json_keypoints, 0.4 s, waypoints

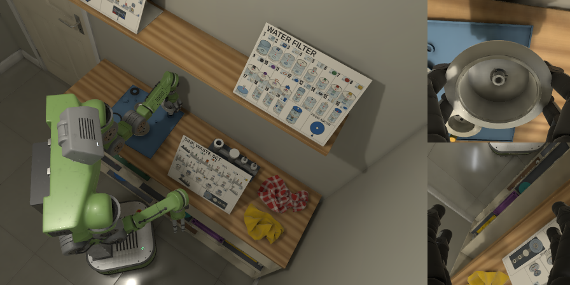R 363 -140 202, 0 0 -100, 0 100 0, 126, tips 18 -74 147, 18 74 147, -18 74 147, -18 -74 147. L 430 550 119, 0 0 -100, 77 -64 0, 85, tips 19 54 147, 18 -46 146, -18 -47 146, -18 46 146. Base. Camera 274 -549 1775, 19 43 -88, 97 -20 12
{"right": {"points": [362.0, -139.9, 321.6, 362.6, -213.1, 201.7, 362.6, -67.0, 201.5], "thumb": [18.4, -73.8, 146.7], "index": [18.4, 73.7, 146.7], "middle": [-18.4, 73.7, 146.7], "ring": [-18.4, -73.7, 146.7]}, "left": {"points": [429.5, 549.8, 238.9, 469.9, 516.7, 118.9, 389.4, 583.6, 119.0], "thumb": [19.3, 54.4, 146.7], "index": [18.4, -46.3, 145.5], "middle": [-18.4, -47.1, 146.0], "ring": [-18.4, 45.8, 145.8]}, "base": [0.0, 0.0, 0.000]}

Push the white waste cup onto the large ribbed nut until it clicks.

{"right": {"index": [18.4, 73.6, 146.7], "middle": [-18.4, 73.6, 146.7]}, "left": {"points": [520.6, 447.8, 290.4, 554.1, 419.4, 170.0, 484.7, 476.0, 170.7], "thumb": [18.8, 38.2, 147.2], "index": [18.4, -22.2, 144.4], "middle": [-18.4, -23.9, 145.2], "ring": [-18.4, 24.6, 145.2]}, "base": [-0.1, 0.1, 0.000]}
